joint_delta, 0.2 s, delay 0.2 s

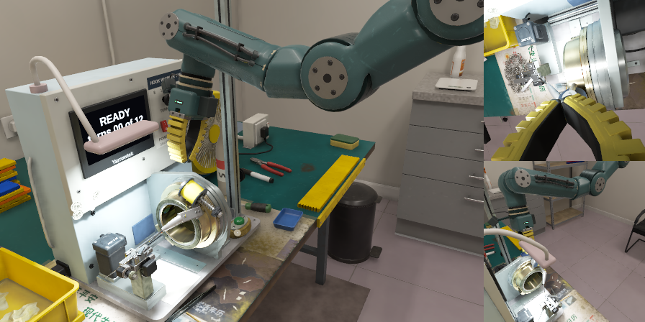R joints 5 5 38 63 18 -101 -3, 455 -30 1041, 10 30 -95, 4 -96 -29, 0. Torso joints 524. Camera -13 483 1336, 49 -77 -40, -85 -53 -4

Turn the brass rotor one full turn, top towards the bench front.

R478770319237501614486500
